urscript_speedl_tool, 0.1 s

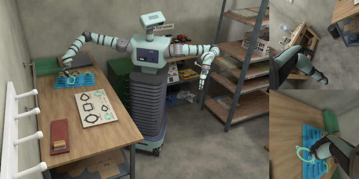R -545 993 1719, 33 94 2, -73 24 64, 0, tips 13 35 104, 18 44 105, 4 44 105. L 496 902 1454, 0 100 0, 28 0 96, 81, tips 13 10 103, 18 -89 104, 3 -89 105. Base. Camera 1126, 1 54 84, 100 -1 0

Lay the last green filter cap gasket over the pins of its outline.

speedl(in_tool([0.019, -0.237, 0.111, 0.46, -0.52, -1.07]), a=5) # right
rq_move(255) # right
set_thumb([0.000, 0.000, 0.000]) # right
set_index([0.000, 0.000, 0.000]) # right
set_middle([0.000, 0.000, 0.000]) # right
speedl(in_tool([0.000, 0.000, 0.000, 0.00, 0.00, 0.00]), a=5) # left
rq_move(0) # left
set_thumb([0.000, 0.000, 0.000]) # left
set_index([0.000, 0.000, 0.000]) # left
set_middle([0.000, 0.000, 0.000]) # left
set_base([0.000, 0.000, 0.00])
